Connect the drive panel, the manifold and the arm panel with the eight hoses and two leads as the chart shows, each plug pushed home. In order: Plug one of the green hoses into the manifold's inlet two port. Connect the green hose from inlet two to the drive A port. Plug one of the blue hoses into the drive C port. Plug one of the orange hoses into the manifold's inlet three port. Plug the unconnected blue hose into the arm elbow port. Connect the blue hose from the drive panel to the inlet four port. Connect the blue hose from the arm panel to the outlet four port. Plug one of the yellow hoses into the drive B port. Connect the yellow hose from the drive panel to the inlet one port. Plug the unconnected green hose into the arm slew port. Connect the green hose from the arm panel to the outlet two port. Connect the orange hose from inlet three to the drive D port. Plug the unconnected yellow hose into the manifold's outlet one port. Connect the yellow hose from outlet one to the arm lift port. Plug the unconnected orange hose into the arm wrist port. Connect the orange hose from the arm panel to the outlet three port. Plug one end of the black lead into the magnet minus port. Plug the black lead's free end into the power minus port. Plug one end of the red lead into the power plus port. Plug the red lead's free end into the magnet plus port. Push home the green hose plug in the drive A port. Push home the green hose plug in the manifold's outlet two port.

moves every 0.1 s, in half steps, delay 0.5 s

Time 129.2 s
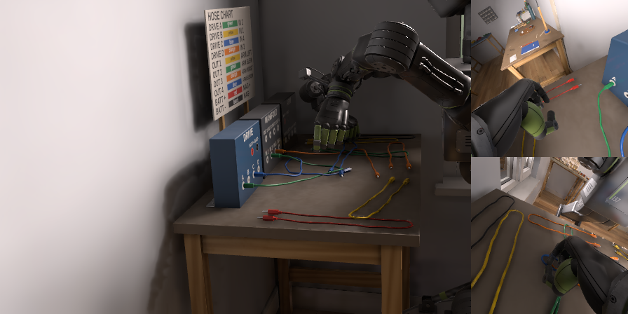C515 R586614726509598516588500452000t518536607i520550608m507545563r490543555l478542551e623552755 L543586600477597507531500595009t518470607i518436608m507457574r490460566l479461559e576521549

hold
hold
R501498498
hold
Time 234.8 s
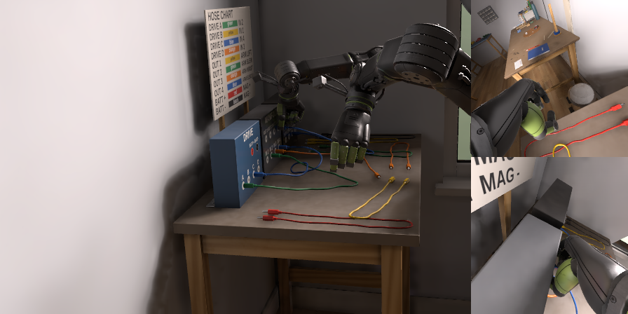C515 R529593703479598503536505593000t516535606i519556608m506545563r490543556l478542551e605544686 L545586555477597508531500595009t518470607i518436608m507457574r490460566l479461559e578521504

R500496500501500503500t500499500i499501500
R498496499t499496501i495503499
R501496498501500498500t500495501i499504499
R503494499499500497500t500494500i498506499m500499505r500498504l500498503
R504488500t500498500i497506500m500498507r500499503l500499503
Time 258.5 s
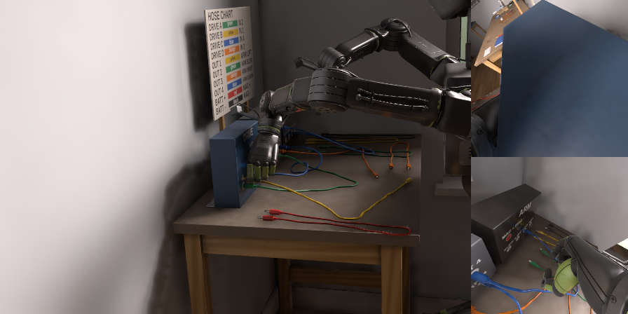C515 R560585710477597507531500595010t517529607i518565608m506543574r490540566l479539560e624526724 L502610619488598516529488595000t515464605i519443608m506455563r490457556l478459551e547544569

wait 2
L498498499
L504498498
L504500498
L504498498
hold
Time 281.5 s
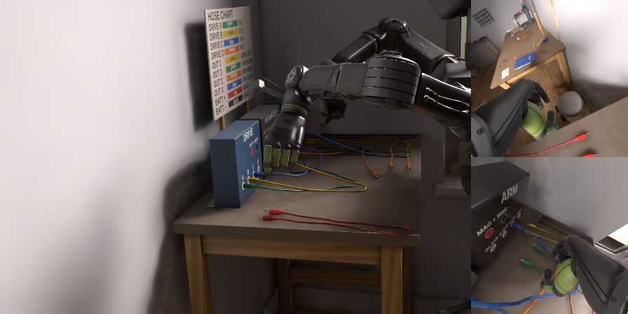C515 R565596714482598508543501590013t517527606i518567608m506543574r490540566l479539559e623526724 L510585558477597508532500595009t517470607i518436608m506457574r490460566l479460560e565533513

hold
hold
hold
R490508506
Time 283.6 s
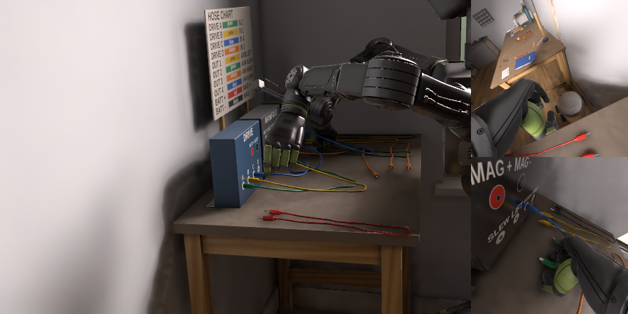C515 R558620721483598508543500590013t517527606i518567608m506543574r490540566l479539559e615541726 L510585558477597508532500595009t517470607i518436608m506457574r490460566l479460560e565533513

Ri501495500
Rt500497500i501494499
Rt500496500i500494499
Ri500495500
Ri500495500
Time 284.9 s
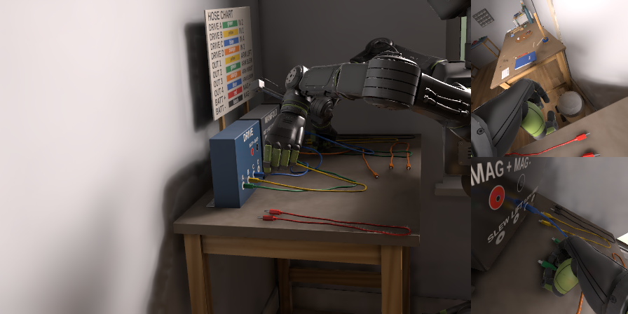C515 R558620721483598508543500590002t518531606i519554607m506543573r490540565l479539559e615541726 L510585558477597507532500595009t517470607i518436608m506457574r490460566l479460560e565533513

R502498501
Rm500500497r500501497l500501498
hold
Rm500500497
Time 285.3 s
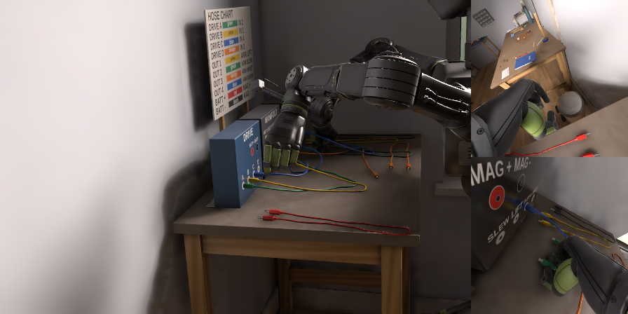C515 R558620721483598508543500590000t519534606i519555608m506543569r491540561l480539555e615541726 L510585558477597508532500595009t517470607i518436608m506457574r490460566l479460560e565533513

Rm500501498r499501499l500501499
Rt500507496i502491495m500500499
R502498501499500497500t501500500i500499500m500500501r500500501l500500501
Rt500498500i500502500r501499501l500499501
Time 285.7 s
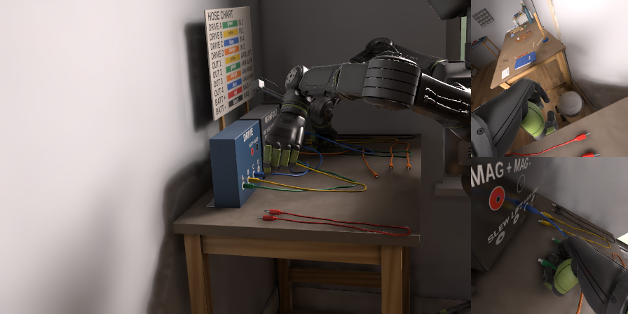C515 R558620721483598508543500590000t518534606i519555608m506544566r491541558l479540553e615541726 L510585558477597508532500595009t517470607i518436608m506457574r490460566l479460560e565533513

R500500500500500500500t500495501i499504499
R500502500501500503500t499494501i499508499m500500503r500500502l500500501
Rt499494501i499508499m500500506r499500504l500499504
Rt499500499i499504499m500500506l500499503
R503498499m500500506l500500502
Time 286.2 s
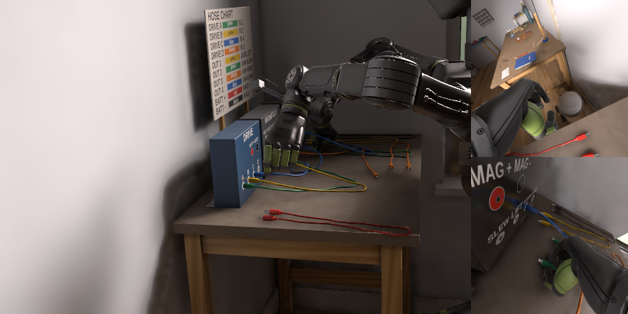C515 R558620721484598508543500590001t518534606i519555609m506544564r490541557l479541552e615541726 L510585558477597508532500595009t517470607i518436608m506457574r490460566l479460560e565533513

Ri500499500r500500502l500500502
Rt500502500r500500502
Rt500502500m500500501r500500502
Rt500504500i501495500m500500501r500500503l501500502
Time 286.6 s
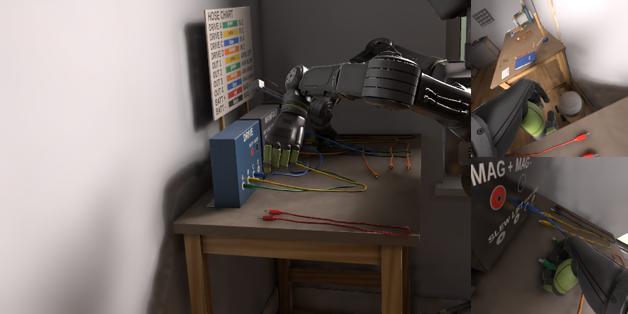C515 R558620721483598508543500590010t518528607i518563608m506544568r491541560l478540554e615542726 L510585558477597507532500595009t517470607i518436608m506457574r490460566l479460560e565533513

Rt500504500
Ri501495500
Rt500502500i500495500
Rt500498500i500497500
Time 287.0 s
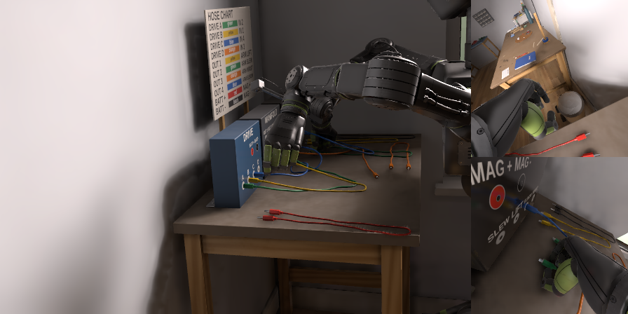C515 R558621721483598508543500590009t517530606i518564608m506543573r490540563l478539557e615542726 L510585558477597507532500595009t517470607i518436608m506457574r490460566l479460560e565533513

Rt501503497i501495497m500500499r500500499
Rt501510494i502491494m500500497r500500497l500500498
Rt502515492i503488492
Rm500500497r500500497l501500497
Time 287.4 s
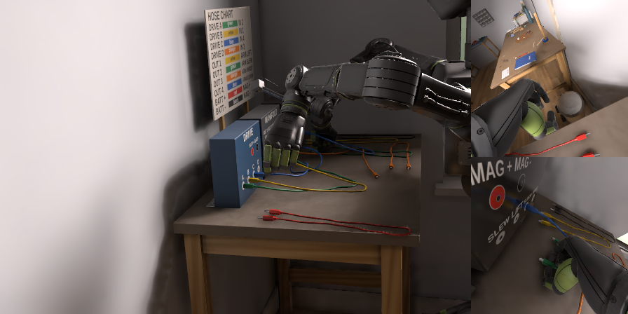C515 R558620721483598508543500590003t518533607i519559608m506543574r490540566l479539559e615542726 L510585558477597508532500595009t517470607i518436608m506457574r490460566l479460560e565533513

Rt502514494i503487493m500500497r500500497
Rm500500497l501501498
Rm500500497r500500497l500500498
Ri503486492m500500497l500500498
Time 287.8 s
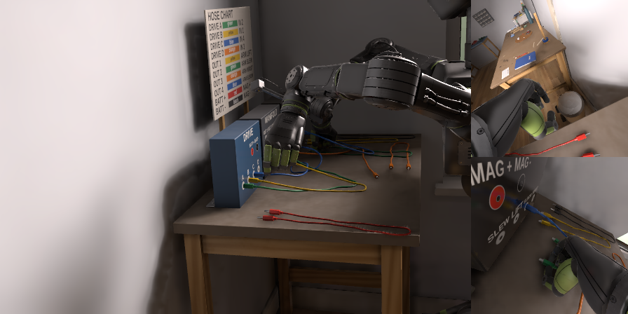C515 R558620721483598508543500590001t518534605i519557607m506543572r490540564l479539558e615541726 L510585558477597508532500595009t517470607i518436608m506457574r490460566l479460560e565533513

R503496499
R503492499t501514493m500500497r500501497l500501498
R503482499500498500500
R504468498500496500500
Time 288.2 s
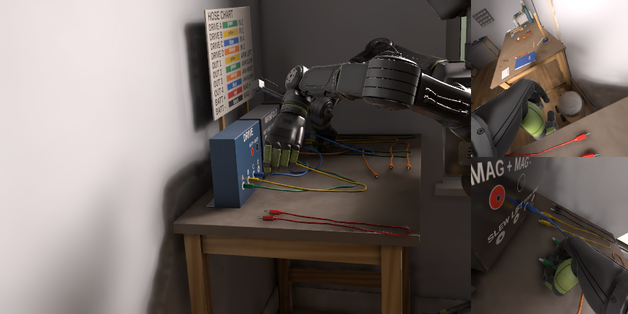C515 R558620721483598508543500590000t518535605i519556607m507543569r490540561l479540555e615542726 L510585558477597508532500595009t517470607i518436608m506457574r490460566l479460560e565533513

R509454493500492500500m500501498r499501499l500501499
R514444488500484500500
R519440479500476500500
R523442469500470500500i503486491r500501499l500501499
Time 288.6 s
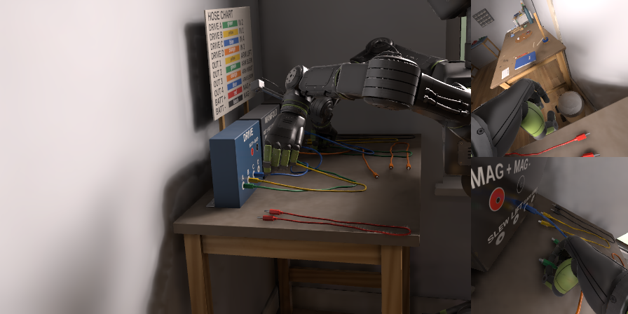C515 R558620721483598508543500590000t518535606i519556608m507543565r490541558l479540553e615541726 L510585558477597507532500595009t517470607i518436608m506457574r490460566l479460560e565533513

R523450458500468500500
R520462447500466500500
R515468439498468499500
R512472437498470499500e502476489
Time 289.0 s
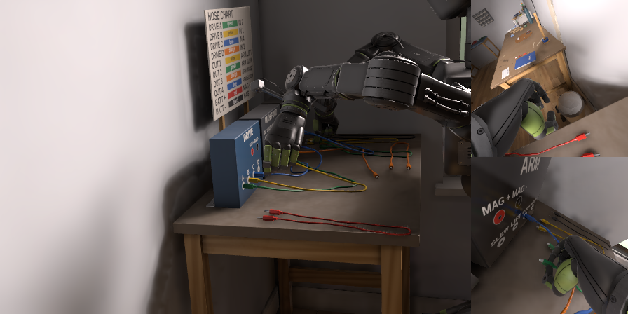C515 R560610719482598506534500594000t517535606i519556608m507544563r490542557l478541552e620537727 L510585558477597507532500595009t517470607i518436608m506457574r490460566l479460560e565533513

R505476436500474500500e490474482
R495480437500482500500e476478474
R484484440498492499500e463482469
R478484443e455484462
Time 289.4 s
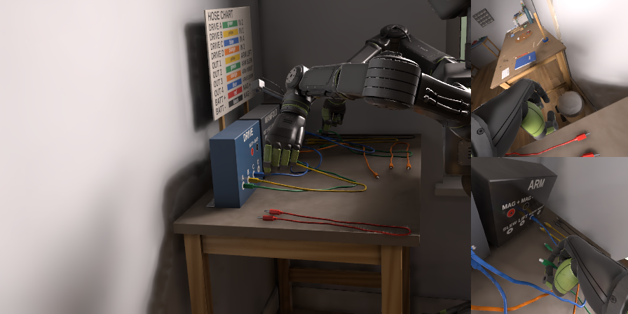C515 R564600709481598502510500599000t517535606i519556608m507544563r490542556l478542551e626531728 L510585558477597508532500595009t517470607i518436608m506457574r490460566l479460560e565533513

R475486444
R477488445
R483488455
R488490470
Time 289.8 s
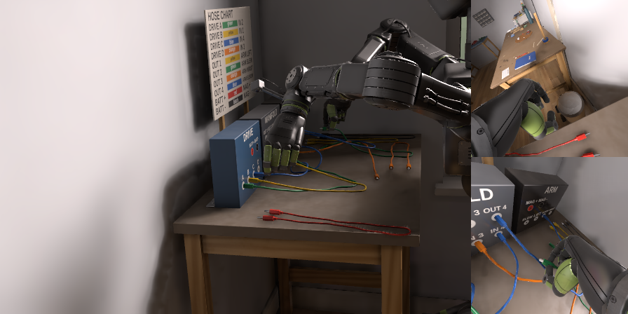C515 R564595695481598499494500600000t517535606i519556608m507544563r490542556l478542551e624526724 L510586558477597507532500595009t517470607i518436608m506457574r490460566l479460560e565533513

R493494484
R499496495
hold
hold
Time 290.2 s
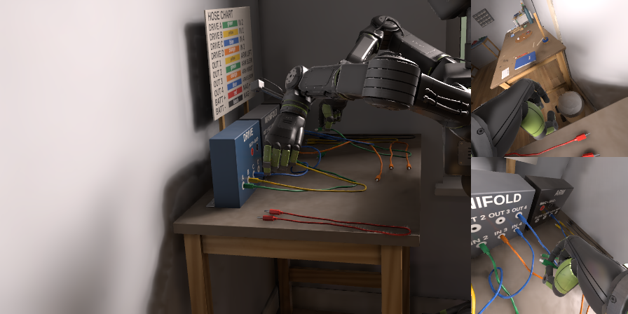C515 R559593683481598499494500600000t517535606i519556608m507544563r490542556l478542551e614523716 L510586558477597507532500595009t517470607i518436608m506457574r490460566l479460560e565533513

hold
hold
hold
hold
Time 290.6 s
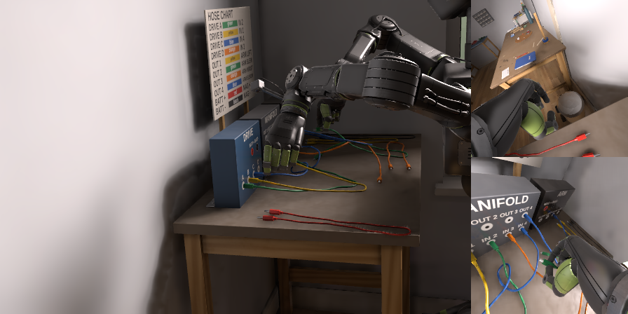C515 R557592680481598499494500600000t517535606i519556608m507544563r490542556l478542551e611523712 L510585558477597508532500595009t517470607i518436608m506457574r490460566l479460560e565533513

hold
hold
Rt503513493i503486490m500501500r500501500
hold
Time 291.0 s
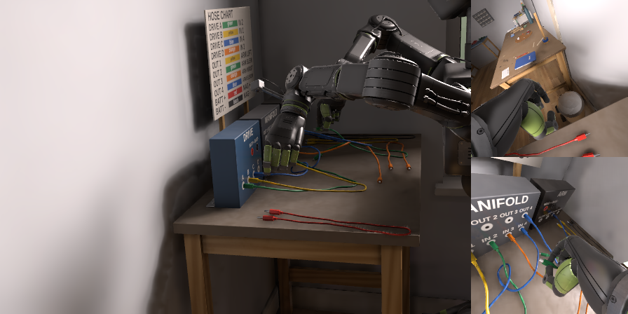C515 R557592680481598498494500600000t517535606i519556608m507544563r490542556l478542551e611523713 L510585558477597508532500595009t517470607i518436608m506457574r490460566l479460560e565533513

R507500504500498500500
R513504510500496500500
R522510522500492500500
R534514534500488500500
R540520538500484500500
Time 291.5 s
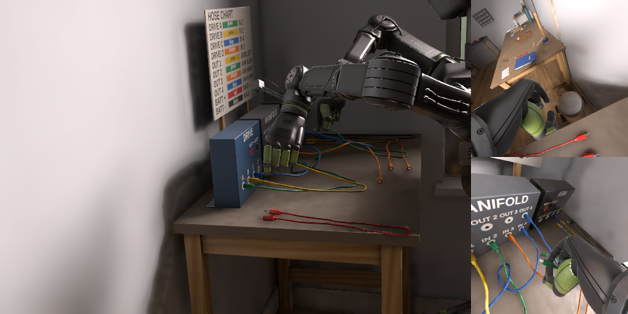C515 R557592680481598498494500600000t517535605i519556608m507545563r490543556l478542551e611523713 L510585558477597508532500595009t517470607i518436608m506457574r490460566l479460560e565533513

R542524539500482500500
R538528534500480500500
R535532528500478500500e546522536
R532536521500478500500e542522532
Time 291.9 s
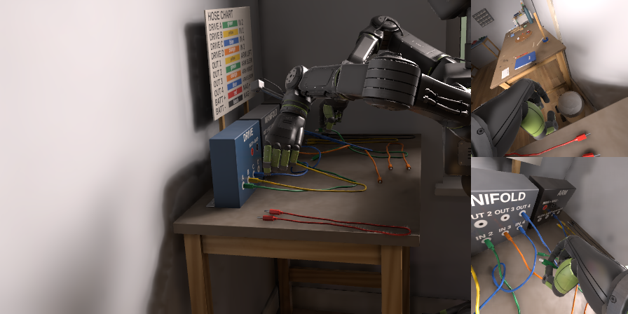C515 R560594683481598498489500599001t518535605i519556608m507545563r490543556l478542551e614523715 L510586558477597508532500595009t517470607i518436608m506457574r490460566l479460560e565533513

R528536516500478500500
R522530513500482500500
R516520509500488500500e525528521
R511512504500494500500
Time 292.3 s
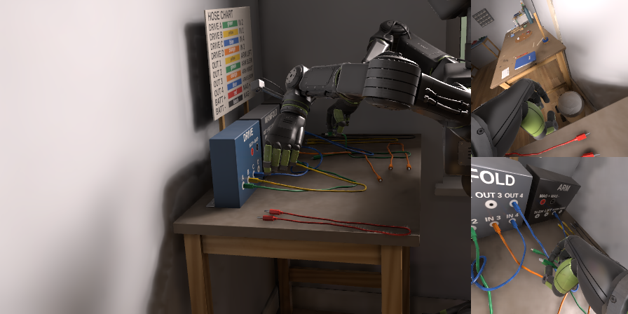C515 R569600691482598495475500597001t518535605i519556607m507545563r490543556l478542551e624528725 L510585558477597508532500595009t517470607i518436608m506457574r490460566l479460560e565533513

Rt502515492i503485491
hold
hold
hold
